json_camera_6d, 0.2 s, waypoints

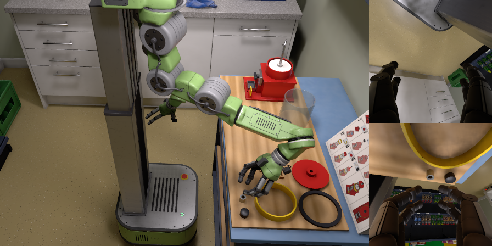R 218 219 1199, -57 67 48, 22 68 -70, 32, tips 18 -24 147, 18 24 146, -18 24 147, -18 -24 147. L -136 -29 1925, -44 43 79, -82 17 -55, 126, tips 18 74 147, 18 -74 147, -18 -74 147, -18 74 147. Base. Camera 1939, 1 -71 -70
{"right": {"position": [0.218, 0.219, 1.199], "rotation": [0.792, 0.293, 0.536, 0.217, 0.684, -0.696], "gripper": 0.032, "thumb": [0.018, -0.024, 0.147], "index": [0.018, 0.024, 0.146], "middle": [-0.018, 0.024, 0.147], "ring": [-0.018, -0.024, 0.147]}, "left": {"position": [-0.136, -0.029, 1.925], "rotation": [0.375, 0.884, -0.279, -0.818, 0.173, -0.549], "gripper": 0.126, "thumb": [0.018, 0.074, 0.147], "index": [0.018, -0.074, 0.147], "middle": [-0.018, -0.074, 0.147], "ring": [-0.018, 0.074, 0.147]}, "base": [0.000, 0.000, 0.000]}

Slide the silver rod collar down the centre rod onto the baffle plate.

{"right": {"position": [0.217, 0.221, 1.202], "rotation": [0.793, 0.290, 0.536, 0.222, 0.682, -0.697], "gripper": 0.032, "thumb": [0.018, -0.024, 0.147], "index": [0.018, 0.024, 0.146], "middle": [-0.018, 0.024, 0.146], "ring": [-0.018, -0.025, 0.146]}, "left": {"position": [-0.136, -0.029, 1.926], "rotation": [0.374, 0.884, -0.279, -0.818, 0.173, -0.549], "gripper": 0.126, "thumb": [0.018, 0.074, 0.147], "index": [0.018, -0.074, 0.147], "middle": [-0.018, -0.074, 0.147], "ring": [-0.018, 0.074, 0.147]}, "base": [0.000, 0.000, 0.000]}
